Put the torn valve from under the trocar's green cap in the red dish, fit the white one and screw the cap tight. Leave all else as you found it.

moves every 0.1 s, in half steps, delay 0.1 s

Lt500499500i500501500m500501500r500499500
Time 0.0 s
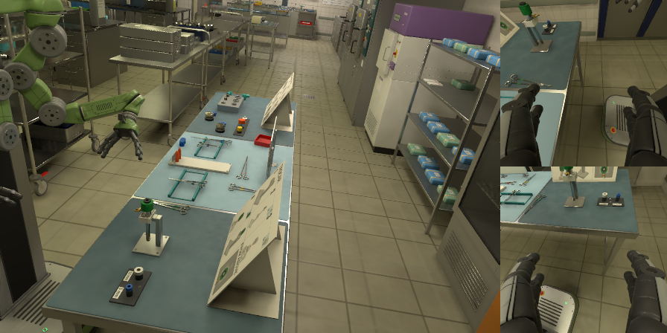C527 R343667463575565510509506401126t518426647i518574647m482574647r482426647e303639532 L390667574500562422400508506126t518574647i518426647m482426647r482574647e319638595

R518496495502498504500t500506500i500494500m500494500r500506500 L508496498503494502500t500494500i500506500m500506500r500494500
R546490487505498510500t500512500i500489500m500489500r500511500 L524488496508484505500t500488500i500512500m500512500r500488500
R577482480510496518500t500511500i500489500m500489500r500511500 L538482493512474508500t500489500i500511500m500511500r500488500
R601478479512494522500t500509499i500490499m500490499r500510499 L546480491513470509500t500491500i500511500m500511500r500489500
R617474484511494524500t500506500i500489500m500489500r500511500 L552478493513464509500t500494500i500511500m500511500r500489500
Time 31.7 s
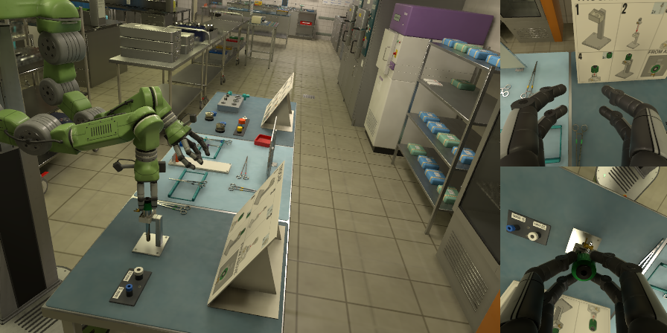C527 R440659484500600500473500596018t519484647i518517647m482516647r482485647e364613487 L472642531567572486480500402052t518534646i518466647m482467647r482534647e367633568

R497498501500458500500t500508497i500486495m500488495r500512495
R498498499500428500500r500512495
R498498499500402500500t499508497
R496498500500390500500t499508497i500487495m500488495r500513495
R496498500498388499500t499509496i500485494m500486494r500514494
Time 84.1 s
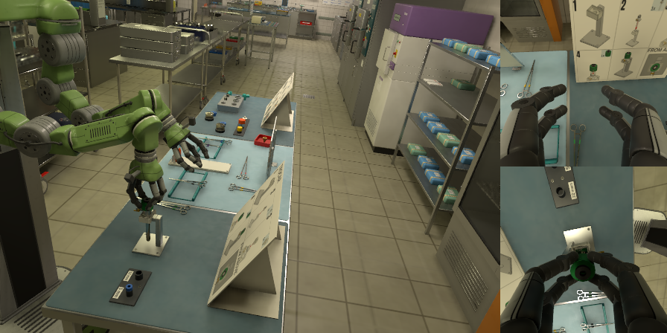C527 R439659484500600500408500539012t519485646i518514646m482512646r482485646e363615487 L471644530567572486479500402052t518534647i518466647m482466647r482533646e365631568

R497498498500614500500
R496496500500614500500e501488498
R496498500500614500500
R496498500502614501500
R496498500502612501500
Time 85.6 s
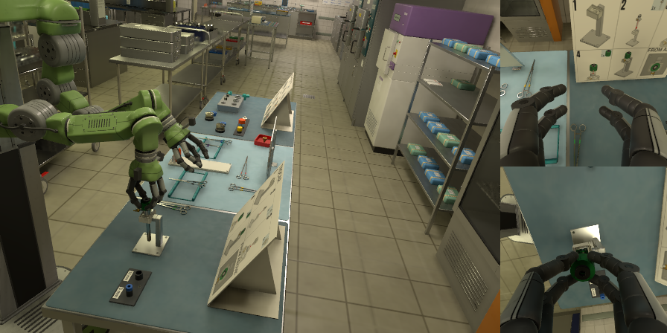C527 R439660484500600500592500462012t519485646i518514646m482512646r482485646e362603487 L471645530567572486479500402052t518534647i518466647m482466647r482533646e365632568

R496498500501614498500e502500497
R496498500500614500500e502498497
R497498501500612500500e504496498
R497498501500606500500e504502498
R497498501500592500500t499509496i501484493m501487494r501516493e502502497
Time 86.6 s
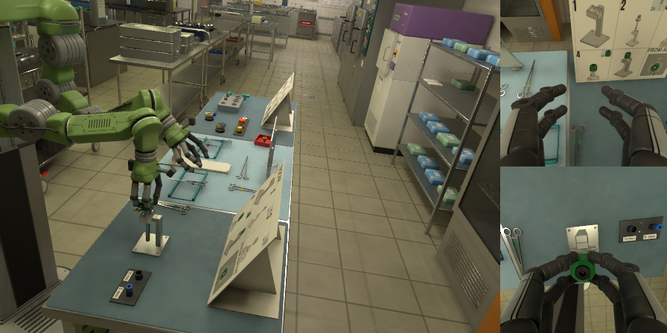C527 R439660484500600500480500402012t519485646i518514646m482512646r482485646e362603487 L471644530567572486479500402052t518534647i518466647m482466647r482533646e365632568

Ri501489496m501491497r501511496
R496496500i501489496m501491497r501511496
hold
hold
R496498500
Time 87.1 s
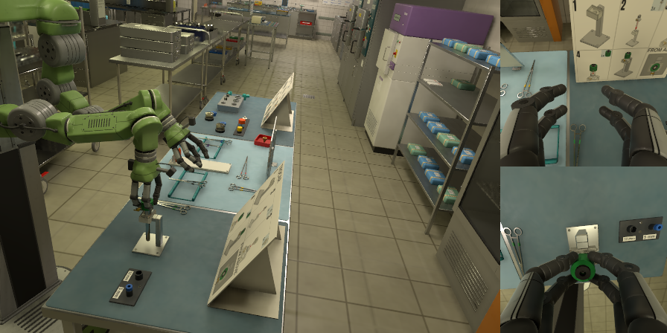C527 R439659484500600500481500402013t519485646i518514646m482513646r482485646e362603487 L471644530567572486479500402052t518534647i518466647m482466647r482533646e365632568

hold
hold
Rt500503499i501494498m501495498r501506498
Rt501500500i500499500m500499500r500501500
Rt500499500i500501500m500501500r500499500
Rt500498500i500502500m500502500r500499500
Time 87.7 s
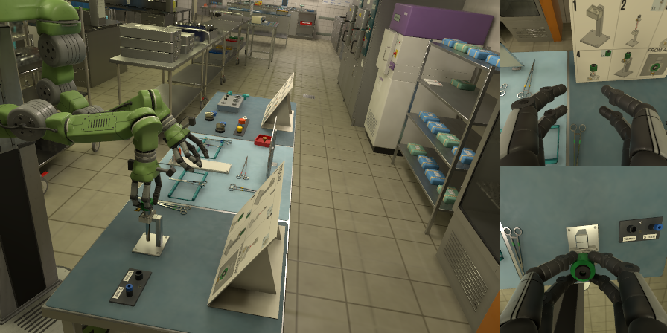C527 R439659484500600500481500402015t519484646i518515647m482513647r482484647e362603487 L471644530567572486479500402052t518534647i518466647m482466647r482533646e365632568

R496498500500498500500t499498500i500502500m500502500r500498500
R497498501500492500500t499497500i500502500m500503500r500498500
R497498501500462500500t499494500i500507500m500508500r500494500
R497498501500428500500m500507500r500495500
R496498500500404500500t500498500i500504500
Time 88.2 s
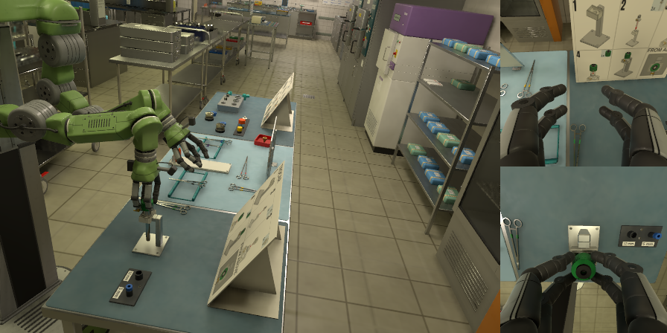C527 R439659484500600500500500400026t518479646i518520647m482519647r482480647e362603487 L471644530567572486479500402052t518534647i518466647m482466647r482533646e365632568

R497498498501392498500
R497500498500388500500
R497500501500388500500
R497498501500386500500
R497498501500386500500
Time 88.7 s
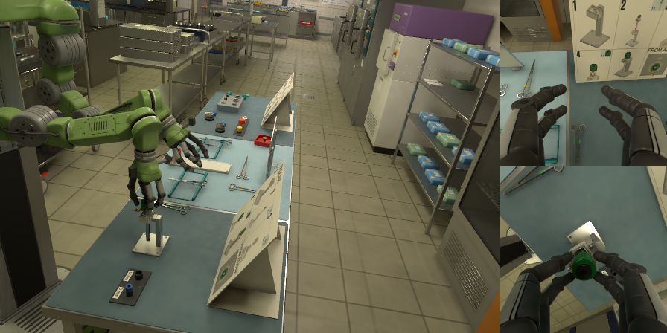C527 R439659484500600500584500445029t518478646i518523647m482523647r482477647e362607487 L471644530567572486479500402052t518534647i518466647m482466647r482533646e365632568

R497498498500386500500
R497498498500386500500
R497498501500386500500
R497498501500386500500
R497498501500388500500
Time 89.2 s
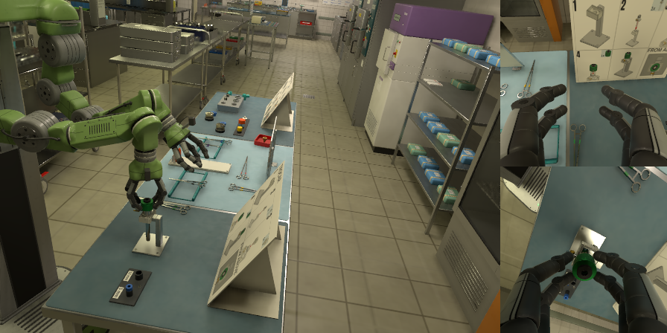C527 R439659484500600500589500545029t518478646i518523647m482523647r482477647e363611487 L471644530567572486479500402052t518534647i518466647m482466647r482533646e365632568

R497500498500386500500
R496500500500386500500
R497498501500388500500
R497498501500386500500
R497498501500386500500
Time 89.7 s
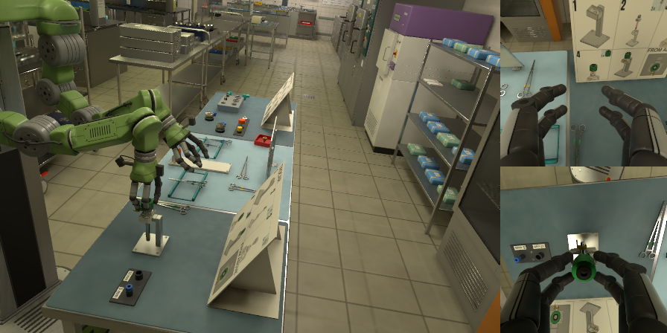C527 R439659484500600500506500600029t518478646i518523647m482523647r482477647e363614487 L471644530567572486479500402052t518534647i518466647m482466647r482533646e365632568

R497498498500388500500
R498498499500386500500
R496498500500386500500
R496498500501386498500
R497498501501388498500
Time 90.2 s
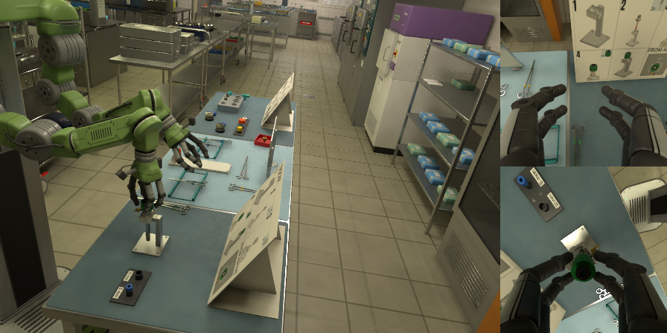C527 R439659484499600500416499555029t518478646i518523647m482523647r482477647e364617487 L471644530567572486479500402052t518534647i518466647m482466647r482533646e365632568

R497498501500388500500
R497498501500386500500
R496498500499386497500
R496500500501394498500
R496500500500410500500
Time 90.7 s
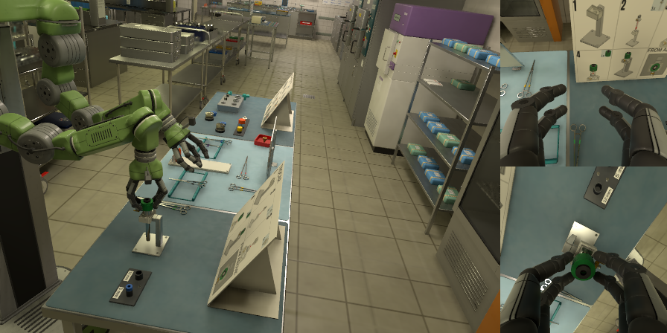C527 R439659484500600500410500456029t518478646i518523647m482523647r482477647e365620487 L471645530567572486479500402052t518534647i518466647m482466647r482533646e365632568

R497498498500446500500
R497496501500480500500
R496498500500496500500
hold
hold
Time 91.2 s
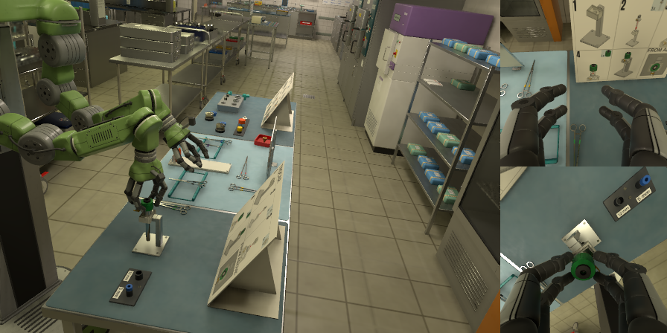C527 R439659484500600500430500429029t518478646i518523647m482523647r482477647e365620487 L471644530567572486479500402052t518534647i518466647m482466647r482533646e365632568

R497498501t500502501i500496500m500497500r500504500
R497498501500502500500t500504501i500494500m500495500r500506500
Rt500505500i500494500m500495500
Rt500506500i500494500m500494500r500506500
Rt500506500i500494500m500494500r500506500
R497498501500508500500t500501500i500498500m500494500r500506500
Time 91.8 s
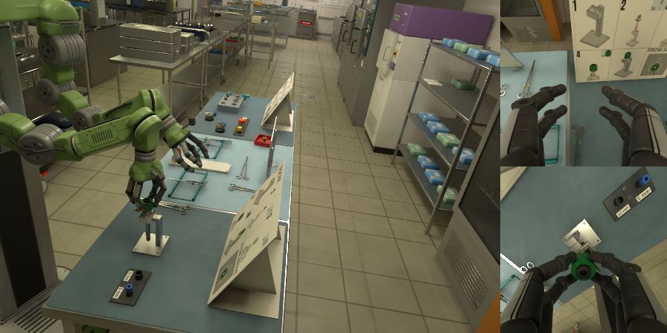C527 R439659484500600500429500429017t518483647i518517647m482517647r482484647e365620487 L471644530567572486479500402052t518534647i518466647m482466647r482533646e365632568

R496498500500538500500t500502499i500497499m500499499r500502499
R496498500500572500500t500507497i500490496m500493497r500507497
R496500500500596500500t500512496i500485494m500487495r500512495
R496498500500608500500t500514494i500481491m500483492r500517492
R496498500500614500500i500482492
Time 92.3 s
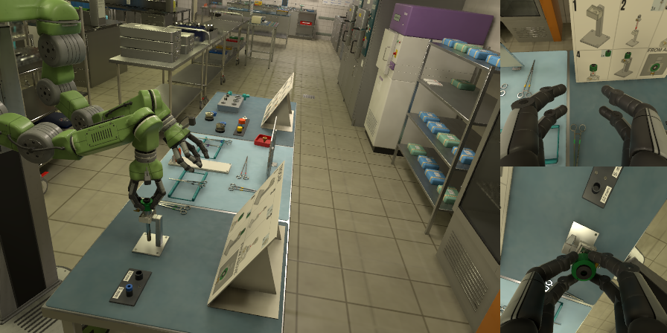C527 R439660484500600500403500478013t519485647i518514647m482514646r482486647e365619487 L471645530567572486479500402052t518534647i518466647m482466647r482533646e365632568

R497498501500614500500m500484493
R497498501500614500500
R496496500500612500500
R496498500500612500500e500490500
R496498500500614500500
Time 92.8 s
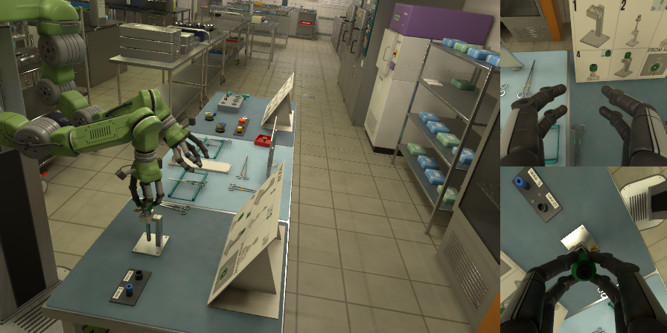C527 R439660484500600500432500573012t519486646i518514647m482513646r482487646e364616487 L471644530567572486479500402052t518534647i518466647m482466647r482533646e365632568

R496498500499614502500
R496498500502614501500
R496498500500614500500
R496498500500614500500e503486499
R496498500500612500500
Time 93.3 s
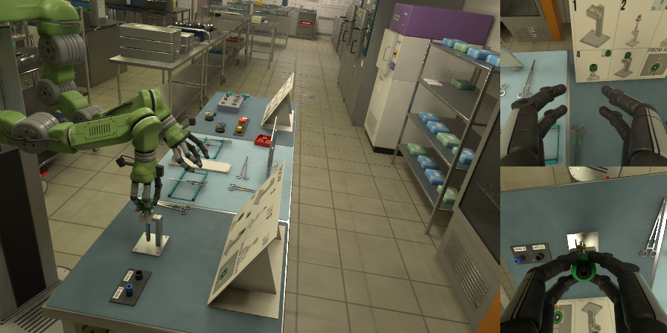C527 R439660484500600500519500598012t519486646i518514647m482513646r482487646e363612487 L471645530567572486479500402052t518534647i518466647m482466647r482533646e365632568

R496498500502612501500
R496496500502614501500
R496496500500614500500
R496498500500614500500
R494498501500614500500e503484499
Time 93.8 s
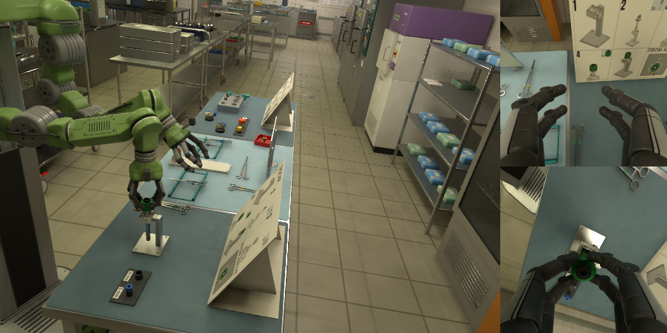C527 R439660484500600500597500523012t519486646i518514647m482513646r482487646e362607487 L471645530567572486479500402052t518534647i518466647m482466647r482533646e365632568

R494498501502614501500
R497498501502612501500
R497498501500612500500e501490498
R496498500500614500500e501500498
R496496502500614500500e501502498
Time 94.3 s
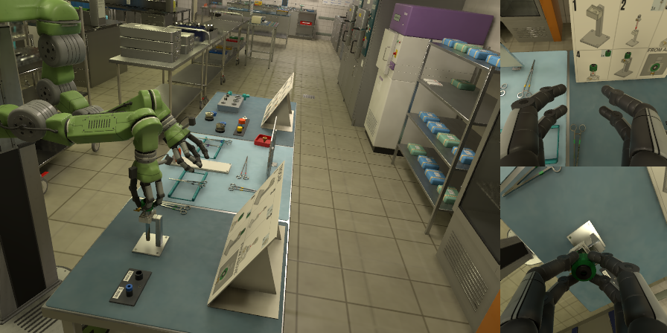C527 R439660484500600500576500435012t519486646i518514647m482513646r482487646e362603487 L471645530567572486479500402052t518534647i518466647m482466647r482533646e365632568

R497496501500612500500e501496498
R497498501500606500500t499512495r501515494e501500498
R496498500500594500500
R494496501500558500500
hold
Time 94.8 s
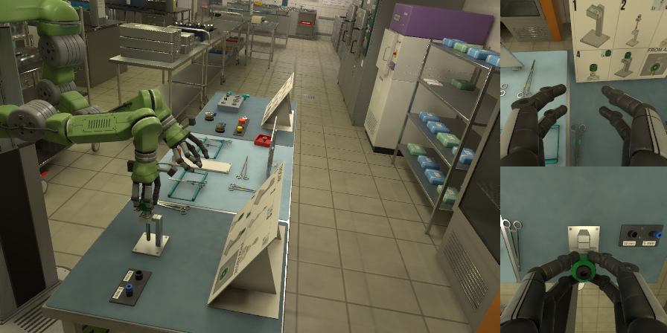C527 R439660484500600500485500401010t519487646i518513646m482513646r482488646e362603487 L471645530567572486479500402052t518534647i518466647m482466647r482533646e365632568

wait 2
Rt500508497i500487495m500488495r500511495
Rt500495500i500502499m500502499r500496499
Rt499480501i500519501m500519501r500480501
Rt499476501i500525501m500524501r500474501
R496498500t499480500i500525500m500523500r500476500
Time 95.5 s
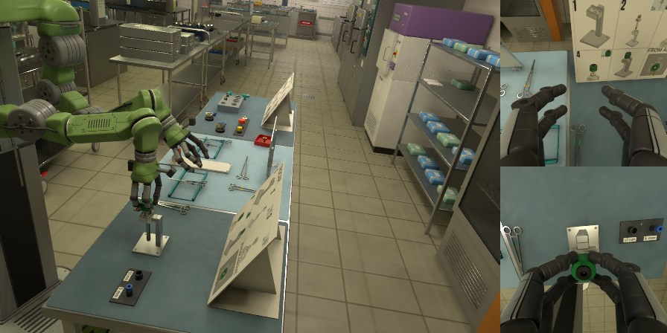C527 R439660484500600500482500402021t519480646i518517646m482518646r482483646e361602487 L471645530567572486479500402052t518534647i518466647m482466647r482533646e365632568

R497496498500500500500t500491500i500512500m500512500r500488500
R497472493499500497500t500498500m500504500r500496500
R493450488500502493500
R483452470496506483500i500499500
R472466454494510472500
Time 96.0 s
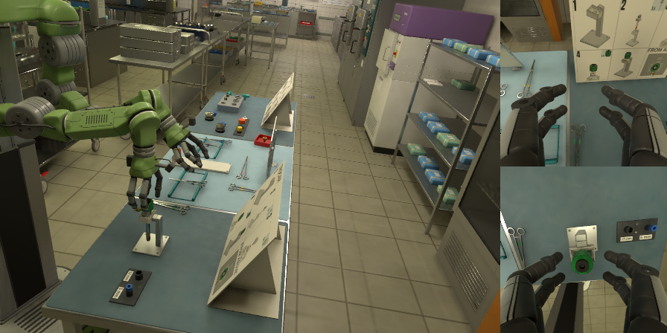C527 R439654483502600500481500402061t518462647i518539647m482539647r482462647e360601487 L471645530567572486479500402052t518534647i518466647m482466647r482533646e365632568

R465478447490512467500
R464482444488514466500
R466486445490514467500
R467488448490512467500
R466490450487512468500
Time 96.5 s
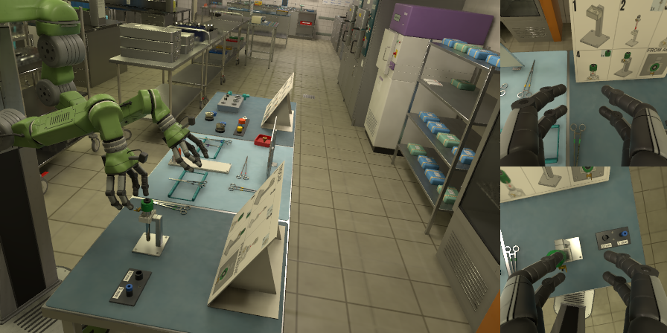C527 R432648469530595490470500405060t518462647i518538647m482538647r482462647e340612485 L471644530567572486479500402052t518534647i518466647m482466647r482533646e365632568

R465492451485514467500
R464492453485514467500
R462490455486512470500
R465492461486510474500
R473496468488508478500
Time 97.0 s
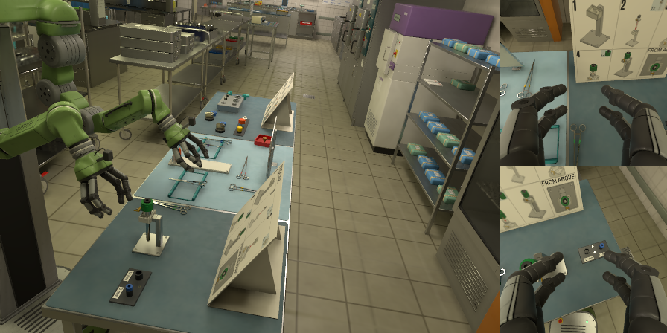C527 R425645457553582477460500408060t518462647i518538647m482538647r482462647e319624486 L471644530567572486479500402052t518534647i518466647m482466647r482533646e365632568

R485498483493506486500
hold
hold
hold
R497500501
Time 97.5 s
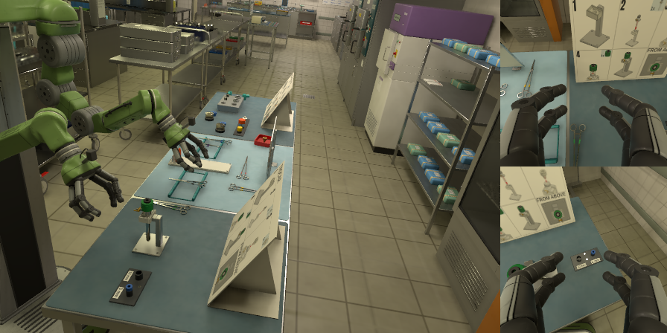C527 R420644451562572469455499411060t518462647i518538647m482538647r482462647e312628487 L471644530567572486479500402052t518534647i518466647m482466647r482533646e365632568

L497498501
hold
R497500501
R497500501
R497500501
hold
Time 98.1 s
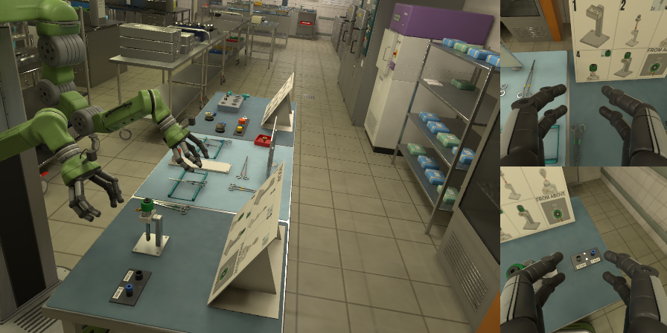C527 R420644451562572469455499411060t518462647i518538647m482538647r482462647e312628487 L471644529568572486479500402052t518534647i518466647m482466647r482533646e365632568

hold
Re511512498
hold
Re511512498
hold
Re508508498
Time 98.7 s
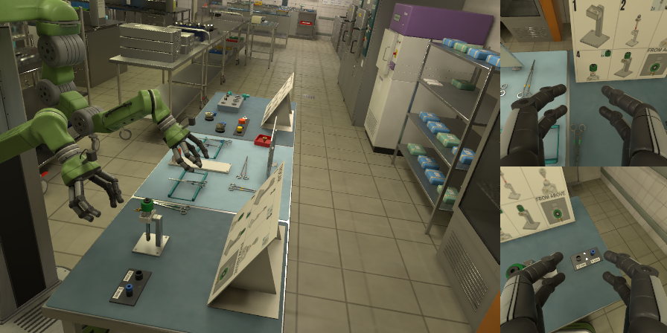C527 R420644451561572469455499411060t518462647i518538647m482538647r482462647e312629487 L471644530567572486479500402052t518534647i518466647m482466647r482533646e365632568

hold
hold
hold
hold
hold
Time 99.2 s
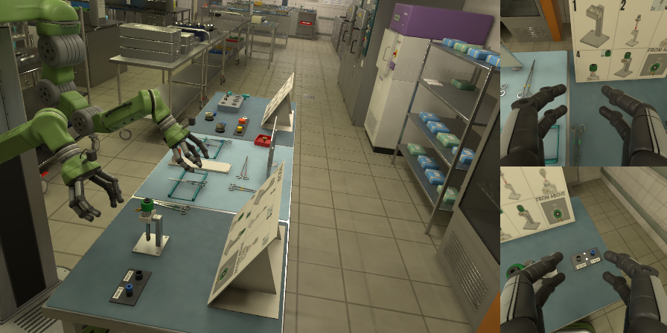C527 R420644451561572469455499411060t518462647i518538647m482538647r482462647e313630487 L471644530567572486479500402052t518534647i518466647m482466647r482533646e365632568

hold
hold
hold
hold
hold
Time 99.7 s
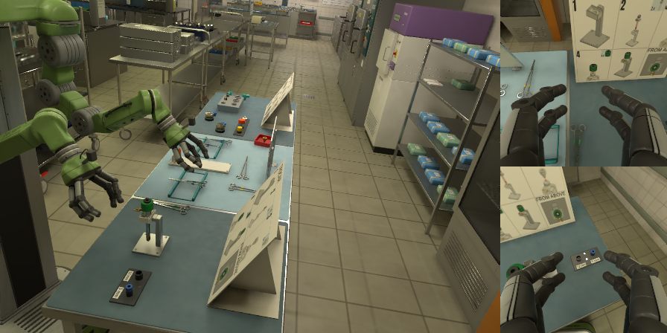C527 R420644451561572469455499411060t518462647i518538647m482538647r482462647e313630487 L471644530567572486479500402052t518534647i518466647m482466647r482533646e365632568

done
